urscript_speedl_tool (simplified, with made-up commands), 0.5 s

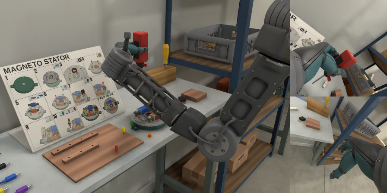R 505 420 1031, 0 100 0, -27 0 96, 86, tips 15 -4 125, 24 97 125, 6 98 125, -10 40 66. L -19 255 994, 69 12 71, 72 1 -70, 36, tips 15 -21 124, 21 -71 125, 4 -72 125, -13 -72 122. Base. Camera 529, 0 41 91, 100 -1 0

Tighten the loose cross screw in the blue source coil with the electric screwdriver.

right: speedl(in_tool([0.000, 0.000, 0.000, 0.00, 0.00, 0.00]), a=5)
right: rq_move(26)
right: set_thumb([0.000, 0.000, 0.000])
right: set_index([0.000, 0.000, 0.000])
right: set_middle([0.000, 0.000, 0.000])
right: set_ring([0.000, 0.000, 0.000])
left: speedl(in_tool([-0.099, 0.056, -0.076, 0.00, 0.00, 0.00]), a=5)
left: rq_move(199)
left: set_thumb([0.000, 0.000, 0.000])
left: set_index([0.000, 0.000, 0.000])
left: set_middle([0.000, 0.000, 0.000])
left: set_ring([0.000, 0.000, 0.000])
set_base([0.000, 0.000, 0.000])
